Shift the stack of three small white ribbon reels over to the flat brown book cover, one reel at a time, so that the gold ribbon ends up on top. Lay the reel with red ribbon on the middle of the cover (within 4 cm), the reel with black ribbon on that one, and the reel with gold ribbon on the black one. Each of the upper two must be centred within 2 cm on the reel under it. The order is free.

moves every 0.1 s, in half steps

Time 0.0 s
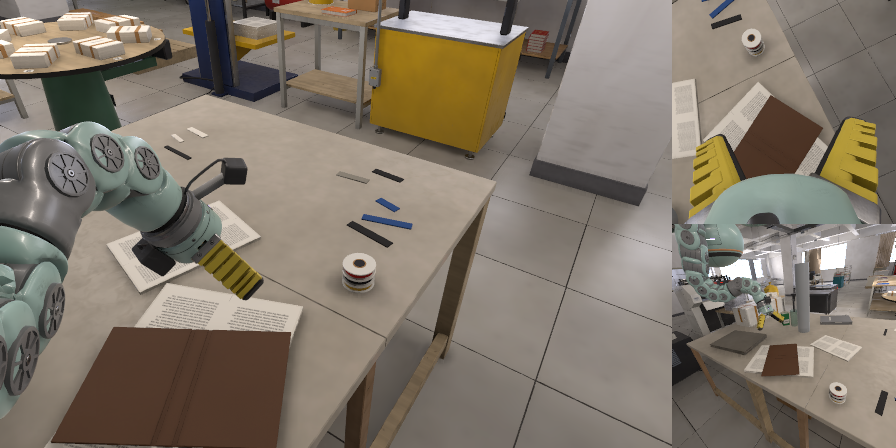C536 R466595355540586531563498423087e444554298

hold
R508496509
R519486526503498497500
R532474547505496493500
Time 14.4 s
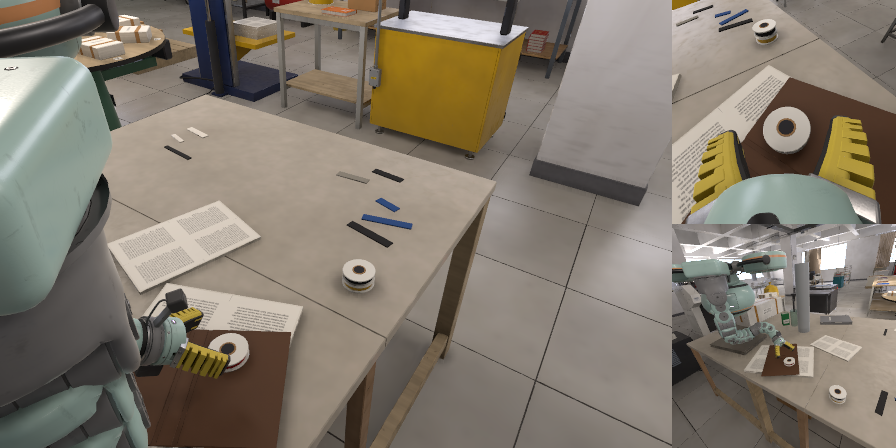C536 R450649367566558548559500419077e421625302

hold
hold
hold
hold
R513506510
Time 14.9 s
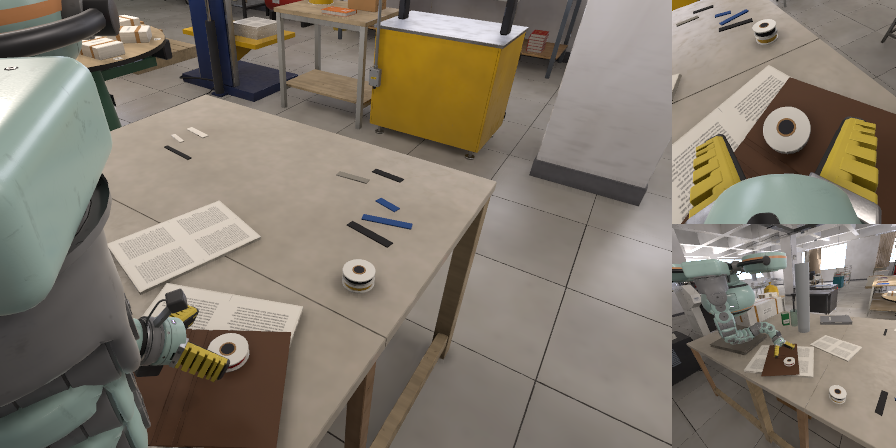C536 R450649366566558548559500419087e421625302

R527516519
R530528519
R519536513500500500460
R511536507501500502460
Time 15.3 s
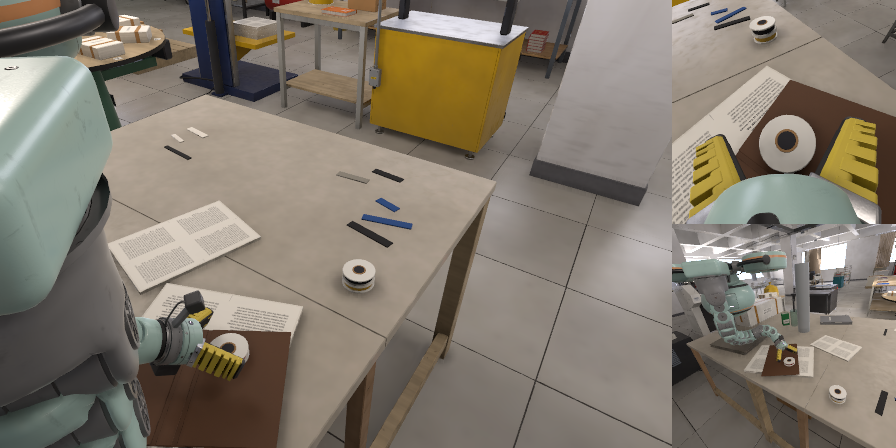C536 R455654370566558547559499419087e424628305

R505526503501500502460
R503514500
hold
R500500500500500500460
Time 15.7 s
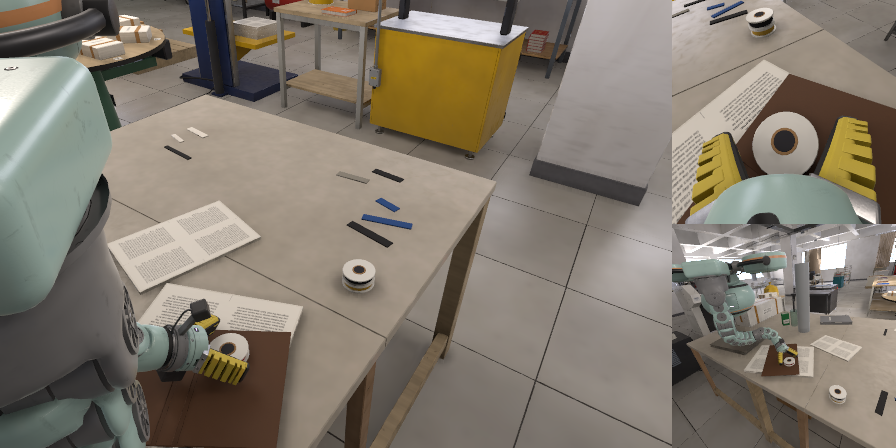C536 R455658370566558548559500419079e425629305

R500500500500500500460
R500500500500500500460
R500500500500500500460
R500500500500500500490
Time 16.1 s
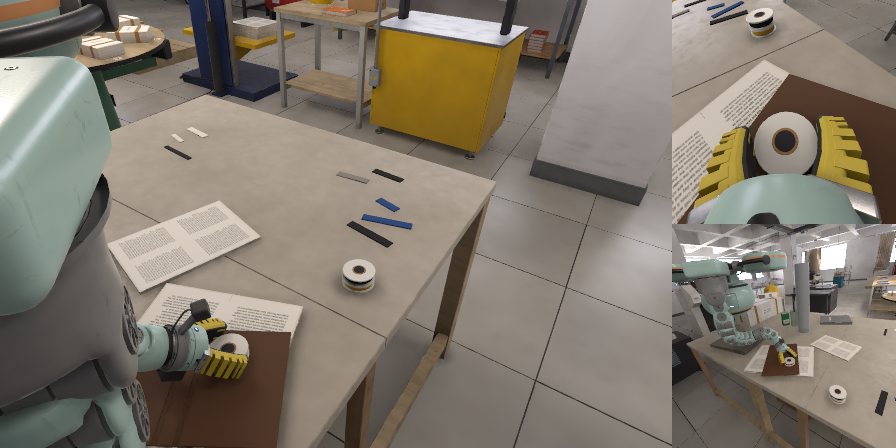C536 R455658370566558548559500419061e425629305

R500500500500500500490
R500500500500500500490
R500498500500498500490
R499486498500498500490
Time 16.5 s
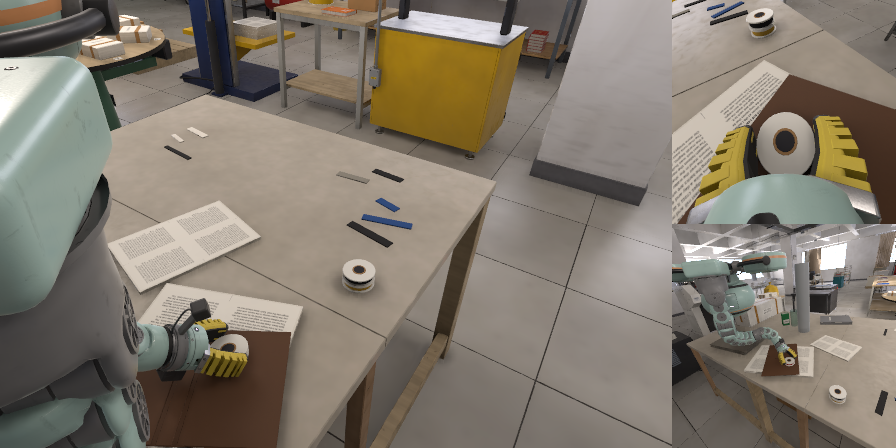C536 R455658370565558548559500419057e425629305

R492472494500500500490
R474466482500500500490
R457468468
R445480457
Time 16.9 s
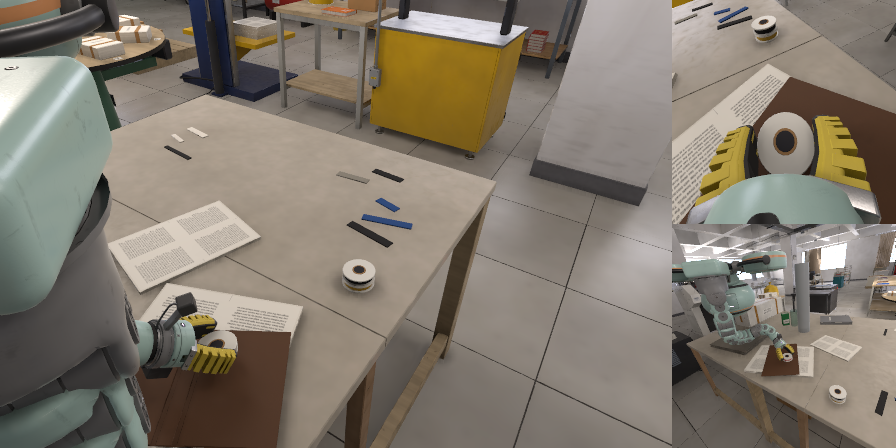C536 R452652368565558549560500420056e422626301

R444494456
R455500465
R468502475500502500490
R480502486
